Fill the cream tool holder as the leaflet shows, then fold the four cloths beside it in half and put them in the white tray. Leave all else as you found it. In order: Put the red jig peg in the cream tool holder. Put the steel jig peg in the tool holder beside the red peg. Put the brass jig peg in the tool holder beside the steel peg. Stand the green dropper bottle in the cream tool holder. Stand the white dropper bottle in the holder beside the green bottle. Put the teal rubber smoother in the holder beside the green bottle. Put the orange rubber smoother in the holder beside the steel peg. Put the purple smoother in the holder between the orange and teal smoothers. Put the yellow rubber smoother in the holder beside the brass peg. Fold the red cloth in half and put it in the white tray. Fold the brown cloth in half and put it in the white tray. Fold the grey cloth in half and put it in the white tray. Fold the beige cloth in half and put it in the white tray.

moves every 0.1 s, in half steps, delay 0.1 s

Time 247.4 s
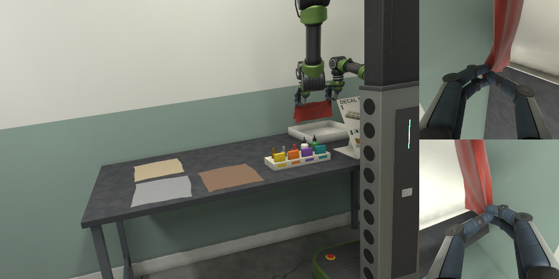C514 R678582734485577563484436575000t500500640i512503643m488506645e709541631 L627581722486577563516564425000t500504641i512492645m488499642e614538616

B500493500
hold
hold
hold
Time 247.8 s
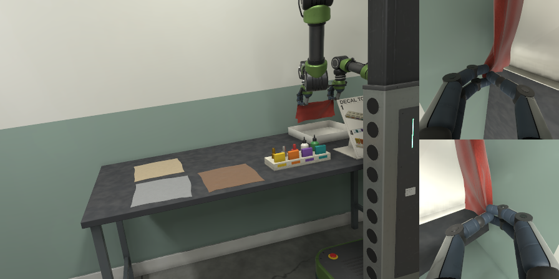C514 R680582734485577563484436575000t500500640i512503643m488506645e713541631 L630581723486577563516564425000t500504641i512492645m488499642e618538616

hold
hold
hold
L502500498
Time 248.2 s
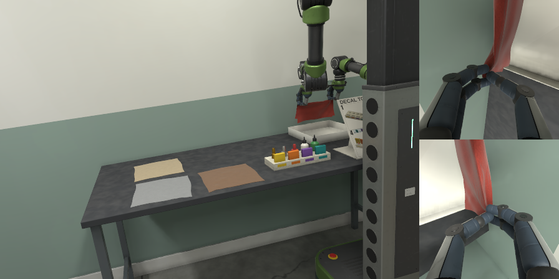C514 R680581734485577563484436575000t500500640i512503643m488506645e713541631 L629581723486577563516564425000t500504641i512492645m488499642e618538616

R500500498e500490502 Le500490502
Re500478500 Le500478500
Re500466498 Le500466500
Re500460498 Le500460498
